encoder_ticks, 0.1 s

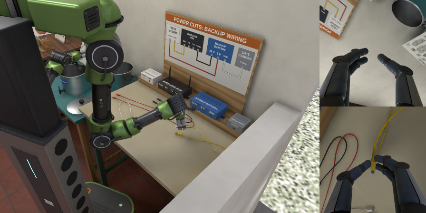R joints 55 -15 129 44 -90 106, 346 -443 79, 21 -14 -97, -90 -42 -13, 6, tips 0 -11 145, 12 12 146, -12 11 147. L joints 1 -19 141 -17 -57 -52, 531 202 282, 93 -35 -7, 26 81 -52, 21, tips 0 20 146, 12 -19 147, -12 -19 147. Torso joints 650. Base. Camera -515 -651 865, 74 29 -61, 37 -93 2
2671,1882,3515,2549,1022,3257,6,0,-11,145,12,12,146,-12,11,147,2055,1832,3656,1857,1396,1456,21,0,20,146,12,-19,147,-12,-19,147,650,0,0,2048

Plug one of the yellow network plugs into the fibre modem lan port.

2623,1881,3529,2573,1013,3081,0,0,1,140,12,4,143,-12,0,143,2055,1832,3656,1858,1396,1455,21,0,20,146,12,-19,147,-12,-19,147,650,0,0,2048
